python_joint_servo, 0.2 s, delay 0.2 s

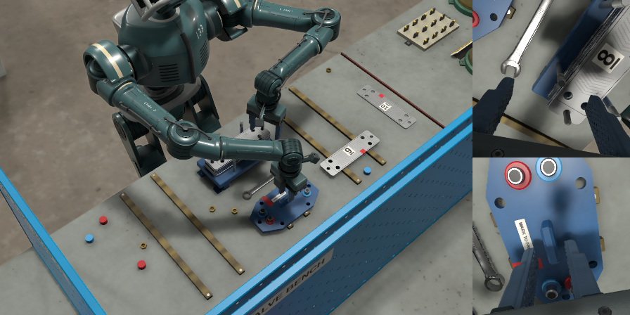R joints 82 -5 -98 48 -91 79 -35, 542 47 893, 0 0 -100, 100 -1 0, 29. L joints 92 37 -93 119 91 -88 12, 372 107 992, 0 0 -100, -94 -35 0, 76. Torso joints 427. Base. Camera 1197 -698 2364, -47 39 -80, 64 77 0
right.servo_j([1.436, -0.092, -1.717, 0.846, -1.588, 1.381, -0.612])
right.gripper.move(0.029)
left.servo_j([1.611, 0.646, -1.621, 2.072, 1.587, -1.535, 0.213])
left.gripper.move(0.076)
torso.move(0.427)
base.move(0.000, 0.000, 0.000)

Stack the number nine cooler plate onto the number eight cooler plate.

left.servo_j([1.582, 0.827, -1.624, 1.947, 1.561, -1.534, 0.220])
